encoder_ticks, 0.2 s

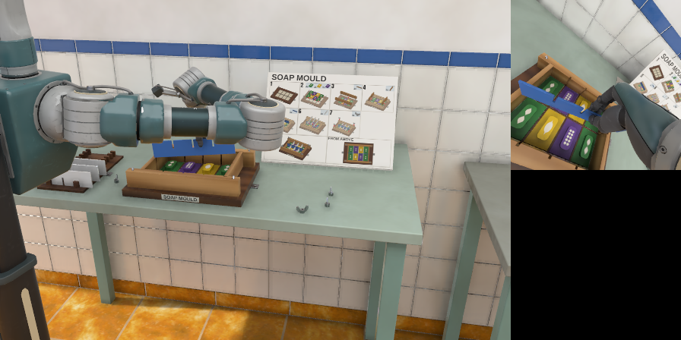R joints 80 56 -82 120 -124 69 -126, 520 -122 135, -1 0 -100, 97 25 -1, 0, tips 15 39 124, 25 52 126, 6 55 125, -10 43 56, -22 42 51. Torso joints 703. Base. Camera -636 -881 669, 81 41 -42, 45 -89 -1
2953,2688,1120,3418,639,2837,612,0,15,39,124,25,52,126,6,55,125,-10,43,56,-22,42,51,703,0,0,2048

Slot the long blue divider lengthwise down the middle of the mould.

2938,2692,1113,3415,621,2822,612,0,16,51,121,22,46,123,6,50,123,-10,42,56,-21,42,51,703,0,0,2048
